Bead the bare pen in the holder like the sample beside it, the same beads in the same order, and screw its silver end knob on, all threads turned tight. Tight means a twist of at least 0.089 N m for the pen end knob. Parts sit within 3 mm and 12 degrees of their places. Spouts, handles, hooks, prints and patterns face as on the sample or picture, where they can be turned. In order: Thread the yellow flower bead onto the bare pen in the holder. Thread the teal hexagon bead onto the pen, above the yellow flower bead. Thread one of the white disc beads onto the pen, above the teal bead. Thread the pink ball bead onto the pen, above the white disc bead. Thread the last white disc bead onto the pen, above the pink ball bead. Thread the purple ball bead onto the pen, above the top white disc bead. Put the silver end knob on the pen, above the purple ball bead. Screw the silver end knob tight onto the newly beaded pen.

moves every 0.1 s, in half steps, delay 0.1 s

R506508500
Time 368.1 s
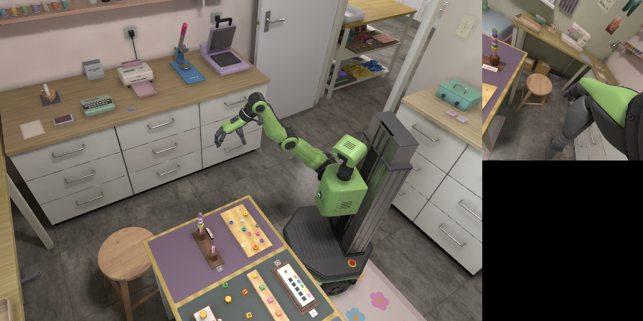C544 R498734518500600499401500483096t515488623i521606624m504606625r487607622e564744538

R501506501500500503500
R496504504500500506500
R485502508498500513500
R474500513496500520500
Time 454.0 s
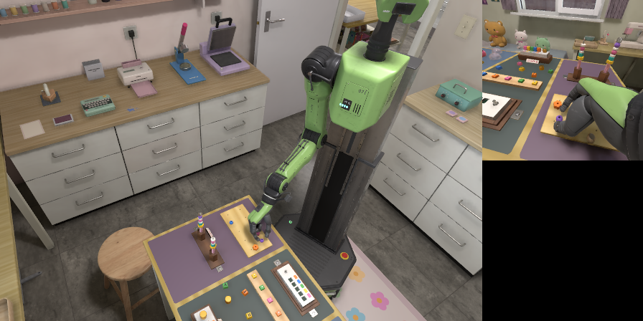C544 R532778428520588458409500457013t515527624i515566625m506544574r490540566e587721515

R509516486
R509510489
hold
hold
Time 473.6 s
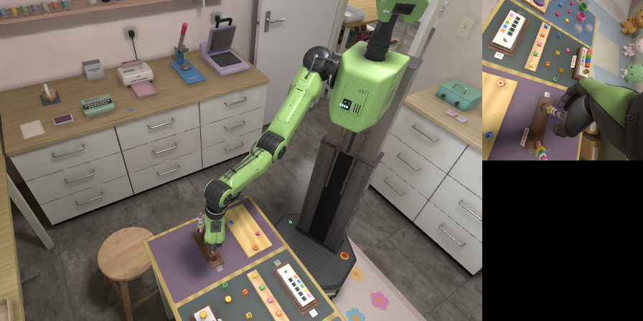C544 R485743408471584546526553419029t515525625i524568626m507570625r490540566e534688459

R519506491519400497500t501507498i500496499m500497499r500500497
R516504494516398497500t500500499i500499500m500499500r500501500
R513502494513398494500t500504499i500497500m500496500r500500499
R513504494512398492500t500504500i499497500m500496500r500501498
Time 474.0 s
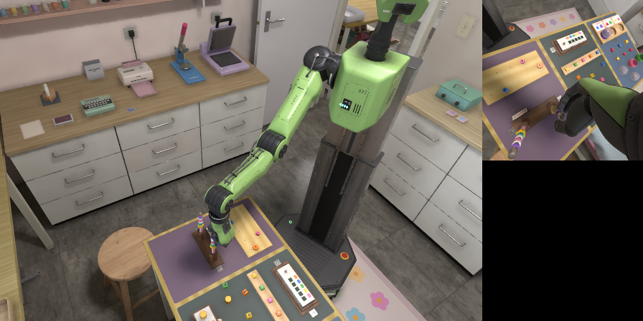C544 R486743408447582522574558467023t515529623i524566625m506568625r490541565e534686457

R510504496510398491500m500497499r500500497
R507504499508398490500t500498501i500500501m500498500r500500502
R504504499505402490500t500499500i501500500r500499503
R506504497503416492500t500503499i500498499m500498500r500500499
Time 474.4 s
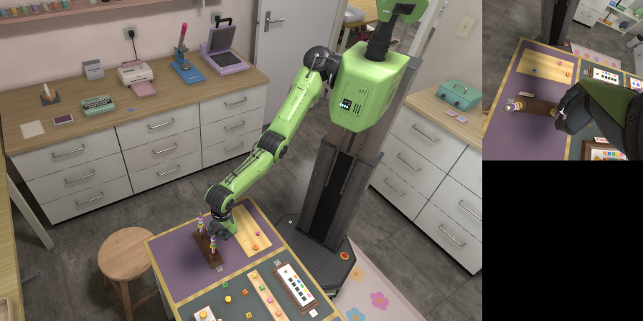C544 R486743409450585485580552531019t515530624i523564625m506565625r490540565e534688458

R505504493500432494500t500499501i500499500m500501501r500500501
R505504490500462497500t500503500i500498500m500499500r500500499
Rt500504500i500498500m500499500r500501498
R509504489501498501500t500506498i500496499m500497499r500500497
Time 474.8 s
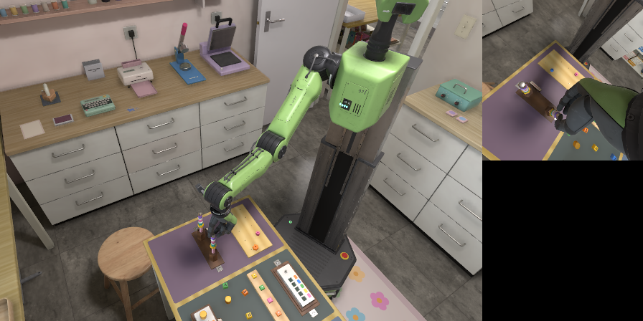C544 R486743409460587470568549554015t515533624i524562625m506564625r490540564e534689460

Rt500498500i500501500m500499500r500500502
Rt500501500i500499500r500499503
Rr500500501
R509504486t500502500i500499500r500500497
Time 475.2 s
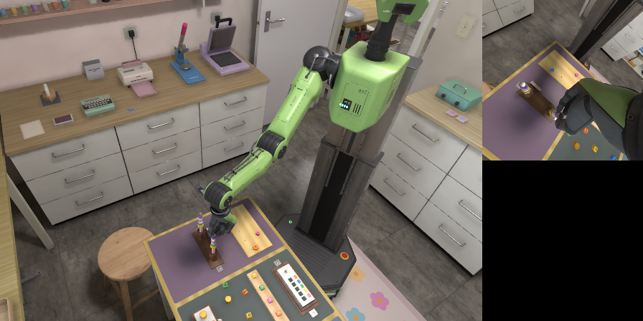C544 R486743409460587470568550554013t515534624i524561625m506563625r490540565e534689460

R509504486501506501500t500502500i500499500m500499500
R511504485503528503500r500500497
R514504482503552506500r500501498
R514506479501574510500i500499500m500499500
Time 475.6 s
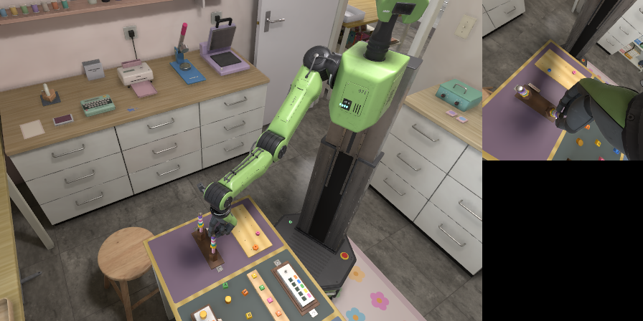C544 R486743409453586480577551540011t515535624i524561625m506562625r490541561e534688459

R512506478499590511500t501502500i500498500m500499500
R512506478497598511500
R512506478494602511500m500498500
R510506478491602511500t501504499
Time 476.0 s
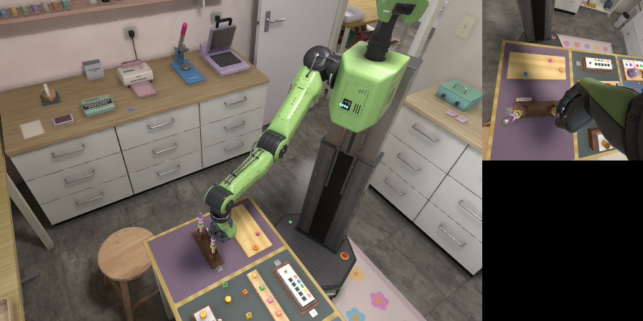C544 R485743408445582516579557479010t515535624i524559625m506561625r490541561e534685457

R508504479490600509500t501505499i500499500
R507504481488600508500t501506498m500498499r500500499
R505504482487600506500i499498499m500497499r500501498
R504504483486602502500t501506498
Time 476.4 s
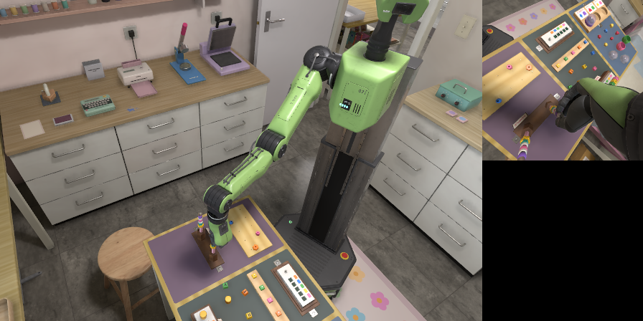C544 R485743408465583544539555427009t515536624i524559625m507561625r490541560e533686458

R502504485484602501500i499497499r500501498
R501502486486600499500t502507498m500496498r500501498
R501502489486600496500
R501504489485600495500r500500498
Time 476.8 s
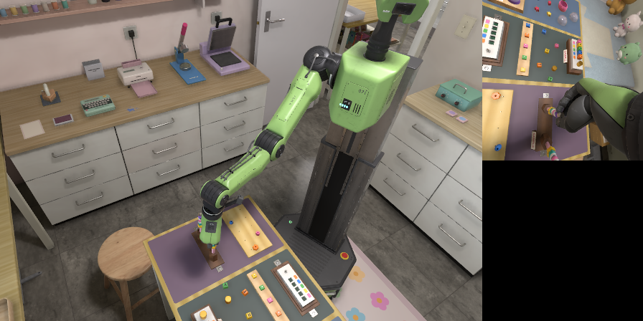C544 R485743408503589546476546414008t515537624i524559625m507560625r490543557e532689461

R502504490486600494500i499496499r500500499
R502504493489600491500
R502504493491600490500
R505504493492600488500
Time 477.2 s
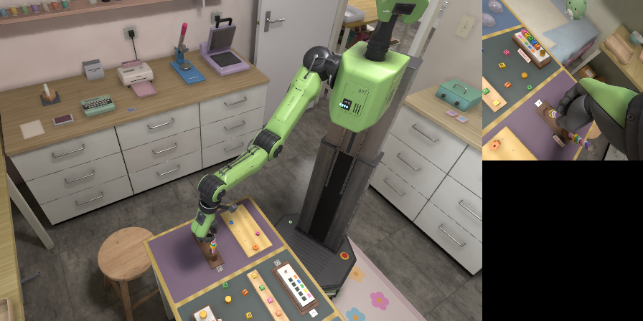C544 R484743409537590522425542449008t515537623i523559625m507560625r490543556e531693466

R505506493494602487500
R507506493496602487500
R509506495498600486500
R510506493501600486500
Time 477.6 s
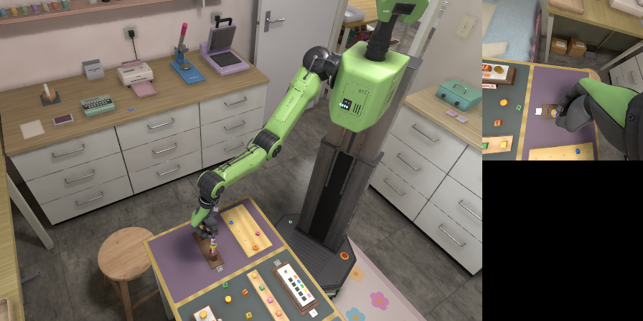C544 R484743409549586483415551511008t516537624i523559625m507560624r490543556e532695469

R512506492504600486500
R513504491506600486500
R516504488509602489500
R518504487509600492500
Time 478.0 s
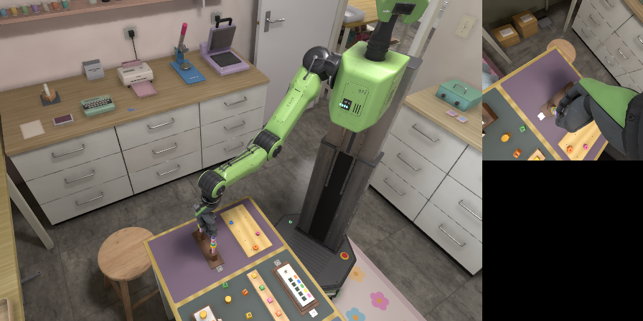C544 R484743410532582453452557567008t516536624i523559625m507560624r490543556e532695468

R519504485510598493500
R518504484512598495500t500507498m499498500
R519502483511596498500
R519502483510584502500t501504499i500498499m500499500
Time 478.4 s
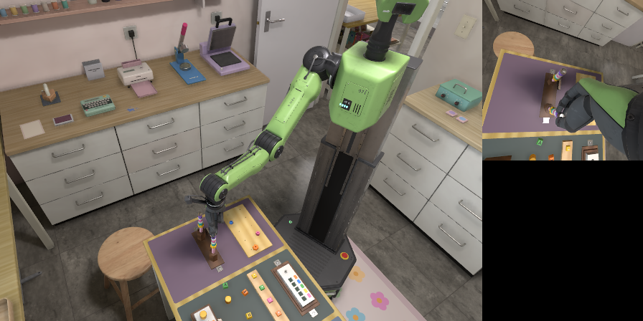C544 R485743410498585448512552584008t515536624i523558625m506560625r490543556e533693465

R516504482508566503500r500500501
R514504482506538503500
Rr500499502
hold
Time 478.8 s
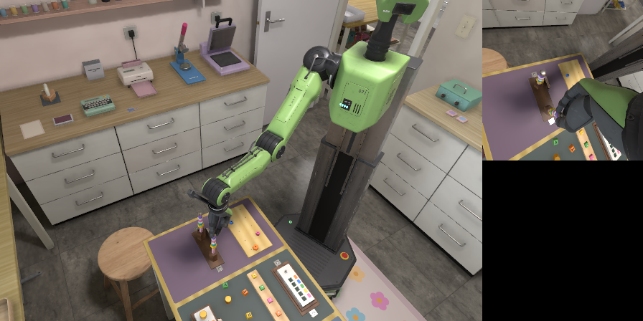C544 R485743409481587454538550578008t515536624i524558625m507560625r490543557e534691463

R509504486
Rt501504499
Rt500501500i500499500m500499500
R509504486501494501500t500499500i500501500m500501500
R508504488500474500500t500498500i500502500m500502500
R505504488497448500500t500497500i500504500m500504500
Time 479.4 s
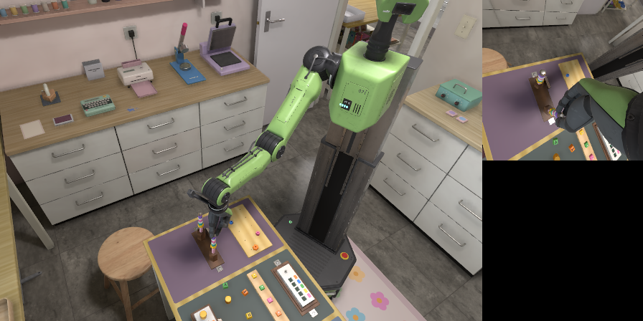C544 R485743409484586453534550579010t515535624i524559625m507561625r490542558e533692463

R501504486493426501500t500497500i500504500m500504500
R499504484491410502500t500497500
R499504484491402505500t500497500i500502500m500501500r500499503
R501504483493402507500r500499505
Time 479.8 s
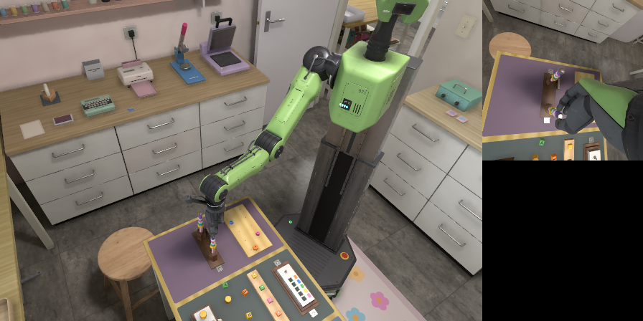C544 R484743409514583447485555582017t515532624i524563625m507565625r490542558e532694467

R503504479492400510500t500498500r500499505
R505504476495400512500i500501500r500499504
R505504476496400514500r500499503
R507502475498400515500r500500502
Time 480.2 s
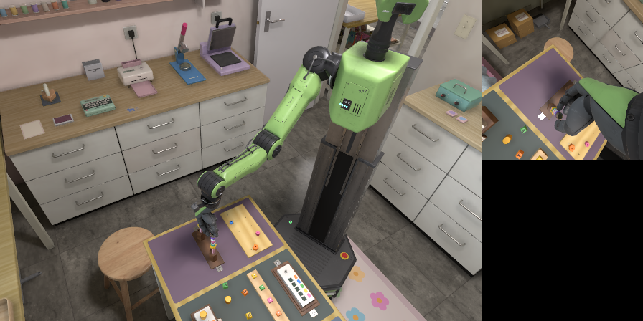C544 R484743409543583464431556546020t515530624i524564625m507565625r490540564e531695469

R508502474501400516500
R511502474502398517500
R513502472505400517500
R516504472508400515500
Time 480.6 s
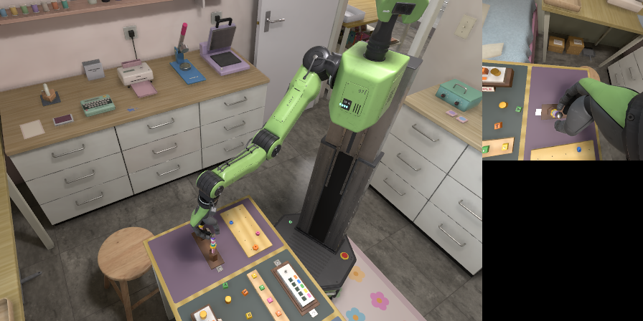C544 R484743409547588500413546483020t515529624i524565625m507565625r490540566e531693468

R518504473511400515500
R520504474512400513500
R520504477514400512500
R519506480515400511500
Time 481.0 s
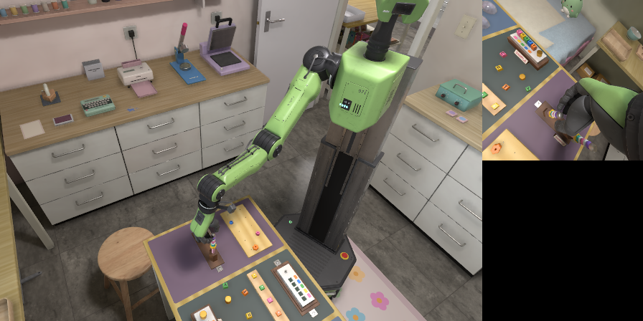C544 R484743408524591535444542429020t515529624i524565625m507565625r490540566e532690463

R519506480517400509500
R521506481517400507500
R521504484517400504500
R521504487517400504500
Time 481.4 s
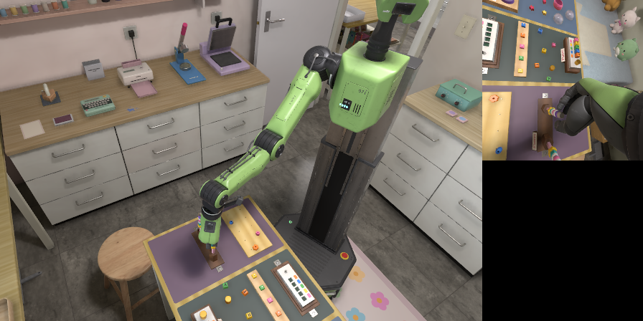C544 R485743408485586549504550413020t515529624i524565625m507565625r490540566e533687459

R519506488517400501500
R516506491517400498500
R515502492516400497500
R514504495513398494500
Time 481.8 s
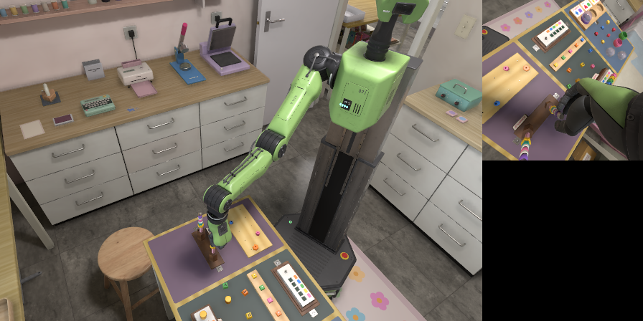C544 R485743408453581534561558446020t515529624i524565625m507565625r490540566e534685457

R513504496512398492500
R510504496510400491500
R507502496508400490500
R503504497505402490500t500502500i500498500m500497500
